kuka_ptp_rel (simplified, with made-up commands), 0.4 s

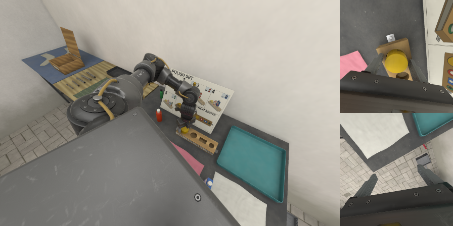R joints 107 51 -122 133 -69 -4 78, 384 -332 200, 0 0 -100, 100 0 0, 110. L joints 75 46 -107 111 -66 -19 49, 420 312 50, 1 0 -100, 98 -22 1, 69. Torso joints 845. Base. Camera 97 60 715, 39 49 -78, 79 -62 0

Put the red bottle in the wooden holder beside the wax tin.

R: PTP_REL {A1 0.03, A2 -0.01, A3 0.01, A4 0.12, A5 -0.02, A6 -0.03, A7 0.13}
L: PTP_REL {A1 4.88, A2 3.16, A3 1.43, A4 5.97, A5 -4.68, A6 3.02, A7 -0.03}
L: GRIP(66.2)
